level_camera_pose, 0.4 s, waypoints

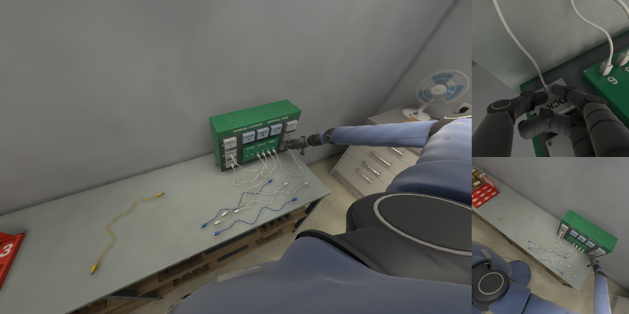R 390 822 868, -42 73 53, -89 -44 -9, 0, tips 0 -16 171, 15 10 176, -15 -25 119. Base. Head -24 47. Camera 925, 0 73 68, 100 1 0
R597705467458573553411456491000t500500500i500500500m500500500 B500500500 E500500

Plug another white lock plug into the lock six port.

R597706467458573554411456491009t500483499i500510503
